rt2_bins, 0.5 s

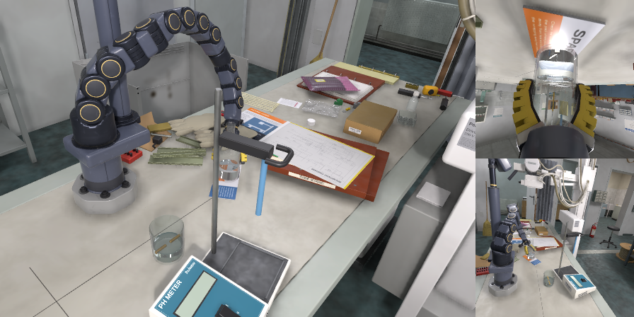R 180 299 66, 45 -56 -69, 78 63 0, 62. Camera 735 -352 656, -52 64 -57, 75 66 6

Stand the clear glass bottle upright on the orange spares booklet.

0 130 118 164 123 135 127 105
